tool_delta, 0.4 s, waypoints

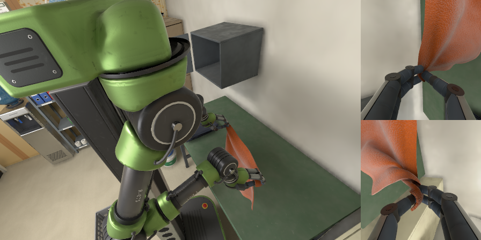R 197 637 343, 82 56 14, 55 -83 10, 0, tips 0 -6 145, 12 4 146, -12 4 147. L 139 638 688, 82 56 14, -55 83 -9, 0, tips 0 10 144, 12 -3 146, -12 -4 147. Base. Camera 935, -12 63 77, 98 18 0

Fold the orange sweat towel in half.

R500500500t500526484i500481489m500477487 L500500500500500500501t500475486i500519489m500520489 B500500500
